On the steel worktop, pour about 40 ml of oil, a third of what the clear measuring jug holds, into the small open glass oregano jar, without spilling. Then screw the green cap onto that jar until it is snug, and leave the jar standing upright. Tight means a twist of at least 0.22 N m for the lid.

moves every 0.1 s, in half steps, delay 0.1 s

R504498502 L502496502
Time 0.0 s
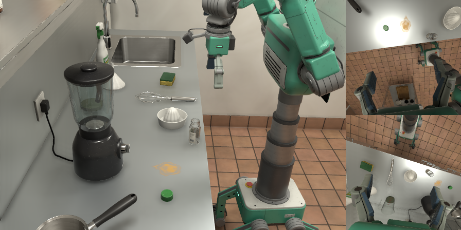C531 R536605602500600500505500400116e581558675 L529615490500600500495500600116e591557549

B501500505
B504501519
B507502537
R500498500 B510503553
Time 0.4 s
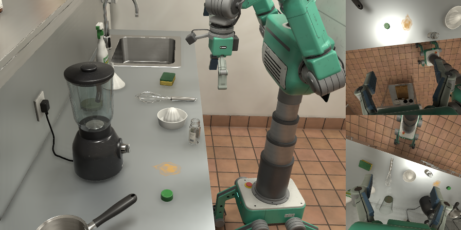C531 R535605595500600500513500401116e576558671 L536615482500600500487500599116e593557546

B512503562
B512503564
L504498500 B511503558
B509502547
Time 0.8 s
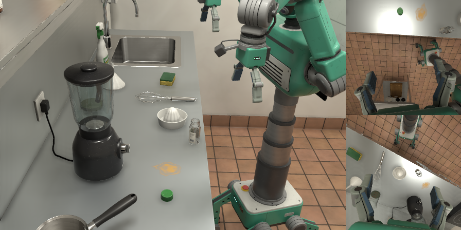C531 R535605577500600501528500404116e562558658 L554616466500600500472500596116e600557538

B506501530
hold
hold
hold
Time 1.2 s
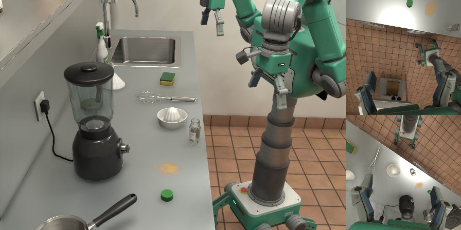C531 R535605572500600500533500406116e558558654 L560615462500600500467500594116e603557536

hold
R502498500
hold
hold
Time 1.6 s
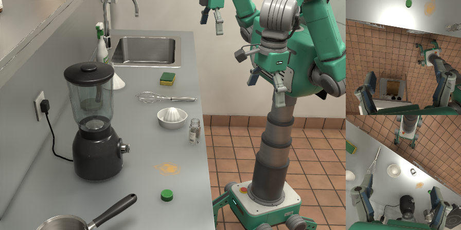C531 R535605572500600500533500406116e558558654 L560615462500600500467500594116e603557536

hold
hold
hold
R493500505500498500460 L496500504500496500460
R483504508500496502460 L490504503500490500460
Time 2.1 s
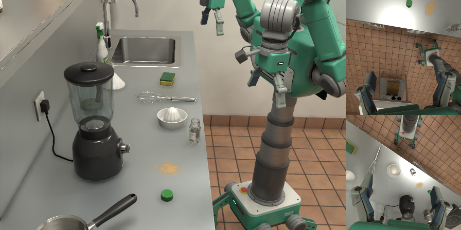C531 R535605571500600500533500406116e558558653 L560615461500600500467500594116e602557536

R467512513502492504460 L478510504500480500460
R452518517501488506500 L465516505500472500500
R438524520503484506500 L453524505500464500462
R423530524503480508460 L445532505498456500500
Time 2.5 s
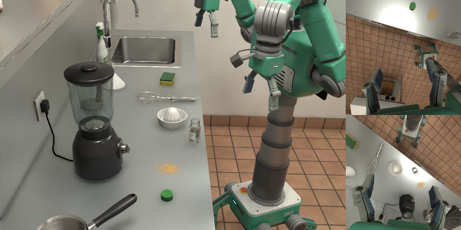C531 R525609574497600502541503409078e554560654 L553620462500600501449499586076e596561535

R411536525505476509472 L435542504498448500500
R403538528505476511500e452534501 L429550503500442500500
R401542528505476511500e450538501 L427558503500440502500
R400544530507474511500e454538501 L429564503500440502500
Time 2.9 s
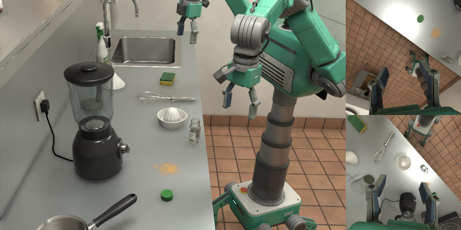C531 R508616578491599504554508416063e545566656 L540629462501600500422500563067e585571533

R402546530507474511500e456538498 L431572505500440500500
R405546529507474511500e458540496 L433576503498442500500
R405550527507476511500e458544494 L433582503498444502500
R405552529509476511500 L435584504500446502500
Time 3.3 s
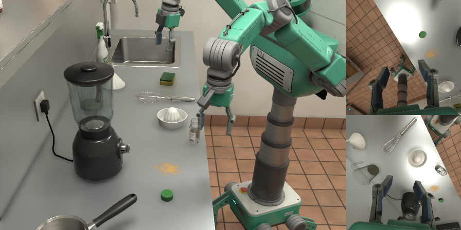C531 R487627584483598507568516429050e536574656 L525645462501600500403501526067e574584531

R405554529509476511500 L437588504500448502500
R407554527509476511500 L441590502500450502500e458582474
R409556527507478509500 L443592502500452502500
R411558527509478509500 L445592503500454500500
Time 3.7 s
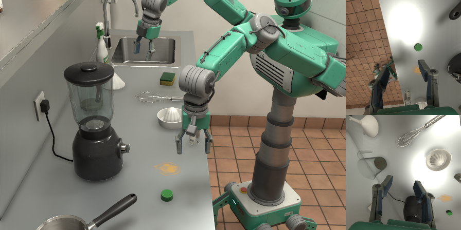C531 R464641590475596509579526444051e529584654 L510667462500600501401501484067e565600526

R411560527509478509500 L451586503498458500500
R413560523509478509500 L458578502498462502500
R419556524509480509500 L466562503500468502500
R428550521509482509500 L474550501500474502500
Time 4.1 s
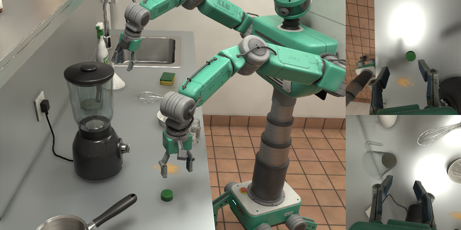C531 R445654595468594512585534459051e522596650 L500684462501600500409501458067e561614520

R442540516507484507500 L484532502500482502500
R456530514506488505500 L492520503500490502500
R471520511504492504500
R483512508502494504500 L502500502
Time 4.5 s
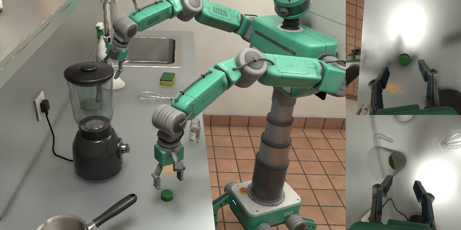C531 R435661597465593513587538468051e519605646 L497690462500600500414501450067e561619518

R493504505
hold
hold
hold
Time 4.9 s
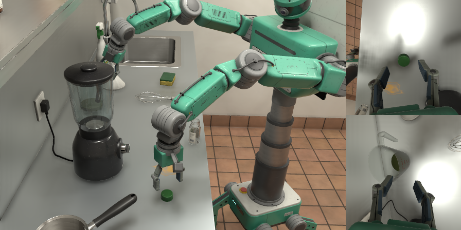C531 R433662598463592513587539470051e519606646 L497690462500600500414500450067e561619517

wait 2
R508494503 L508492505
hold
R508494505 L506492505
hold
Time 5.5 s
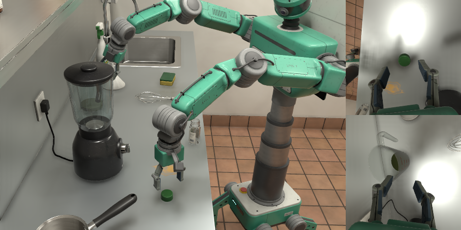C531 R434662598463592513587539470050e519605647 L498689462500600500414500450067e561618518

hold
R499502508500502500500 L502504504
R495508514 L502514504
R490518515500502500500 L499528506
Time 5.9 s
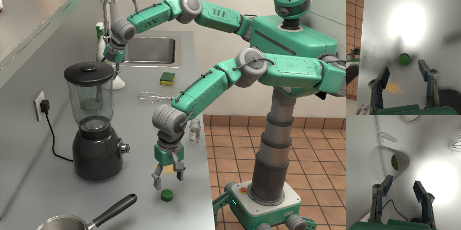C531 R433662599463592513587539469050e519606647 L498690462500600500414500450067e561619518

R486528515500502500500 L497536508
R487534513e487550489 L499538508
R489536511 L502536504
R489536511 L504532502
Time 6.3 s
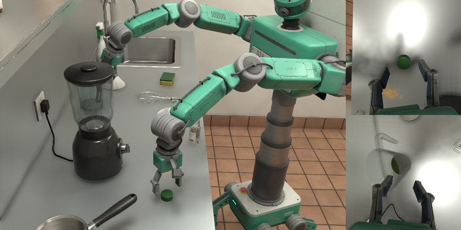C531 R429670601464592514587539468050e517612646 L496699463500600500414500450067e560624517

R489534509 L504526502
R493526507 L504518502e499532492
R497514506 L504510502
R504504504 L504504504
